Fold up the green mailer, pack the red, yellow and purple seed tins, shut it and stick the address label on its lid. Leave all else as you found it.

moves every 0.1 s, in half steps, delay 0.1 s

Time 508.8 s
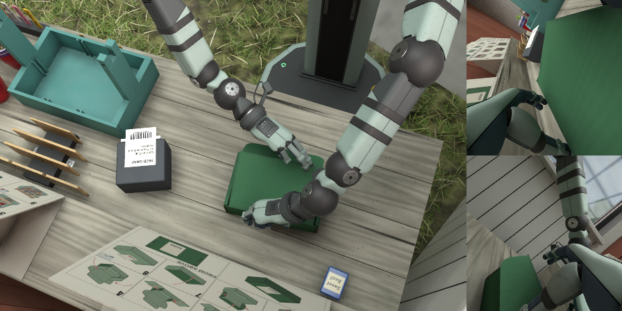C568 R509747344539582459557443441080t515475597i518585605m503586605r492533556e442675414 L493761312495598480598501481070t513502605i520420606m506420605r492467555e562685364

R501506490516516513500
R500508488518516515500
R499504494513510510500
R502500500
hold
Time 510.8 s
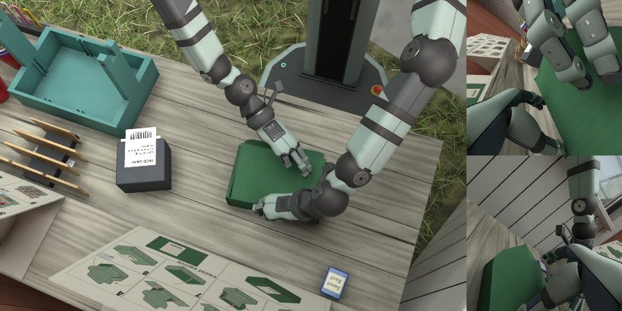C568 R509750344527590466554457428080t518473595i518585605m503586605r492533556e447669412 L499761318499600496599500483070t512502605i519419606m506420605r492467555e566682363

L505498521512502498500
R500498502 L503498519508502499500
R500498502 L503498519t502500500
Li503499500
hold
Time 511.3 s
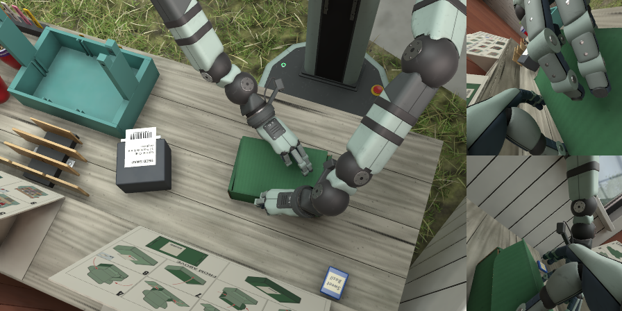C568 R509750345527590466554457428080t520473595i518585605m503586605r492533556e446668412 L500761321501600503599500483069t512502604i519420605m506420605r492467555e566681363

Lt503500501
Li503499500
R500498500
R501496504
R503494508 Li502499500
R503492508
R501488506 Lt501500500
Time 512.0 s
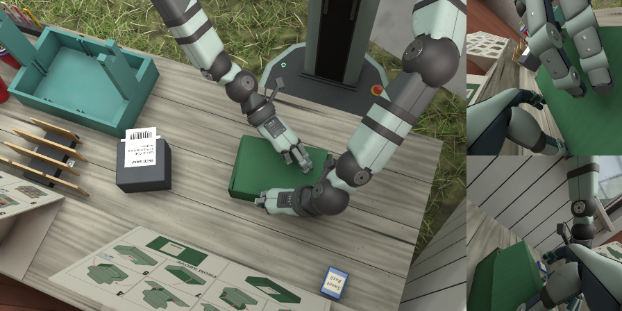C568 R510749346527590466554457428080t519473595i518585605m503586605r492533556e446667413 L501761322501600503599500483070t513502605i521419605m506420605r492467555e566681363

R500484500
R499482496 L501498504500500500500
R499482496 Li501499501
R499484494
R501488496 Lt500500499i500499500
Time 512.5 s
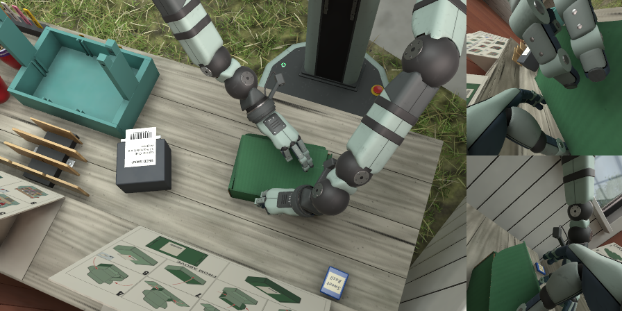C568 R510746346527590466554457428080t519473595i518585605m503586605r492533556e446665414 L501761322501600503599500483070t513502605i521419605m506420605r492467555e566681363

R500494498
hold
Li501500500
R500498498 Lt501501500i501500499
R499498494
R497498490
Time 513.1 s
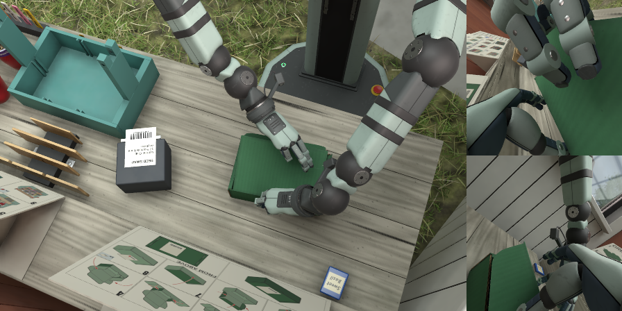C568 R509745345527590466554457428080t519473595i518585605m503586605r492533556e446664414 L501761322501600503599500483069t513502604i520419606m506420605r492467555e566681363

R496498487
R498498488
R499498492
Lt501501501
hold
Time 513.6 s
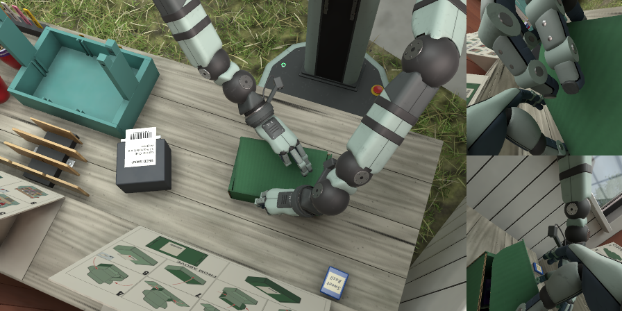C568 R509745343527590466554457428080t520472595i518585605m503586605r492533556e447664413 L501761322501600503599500483070t512502604i519420605m506420605r492467555e566681363

Li502499501
R500498498
R497500493496498499500
R495504491494498497500 L501498506t502500500
R495506493492500497500 Li503499500
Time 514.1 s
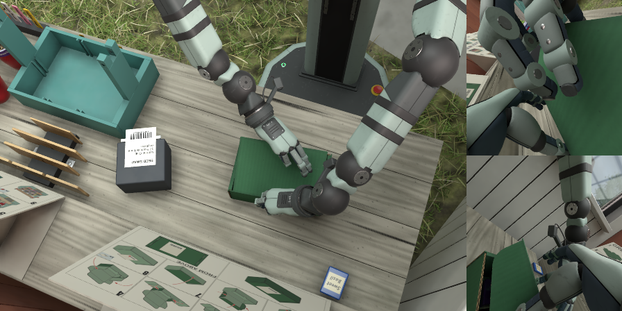C568 R509745342527590466555456428080t520472595i518585605m503586605r492533556e447664413 L501761322501600503599500483071t512503605i519419606m506420605r492467555e566681363

R494508497490500497500t495502501
R496512501491500495500 Lt502499499i503499499
R496512501491500495500
R496510499t493503502
Rt492503502
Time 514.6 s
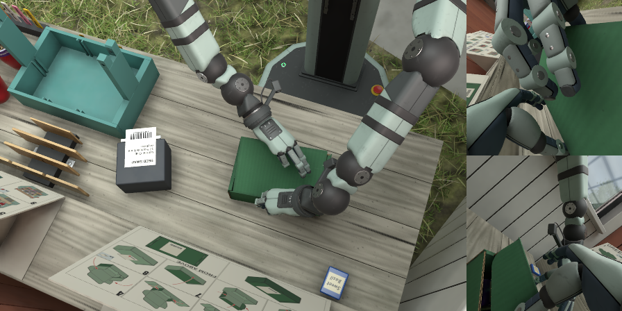C568 R508746342531587460552450431080t522471594i518585605m503586605r492533556e445669413 L501761321501600503599500484069t512502604i519419605m506420605r492467555e566681363

Rt491503502
Rt490503502 Lt502501500
R497502495496498499500t489503502 Li504500500
R494508497494498497500t488503502
R494512499491498495500
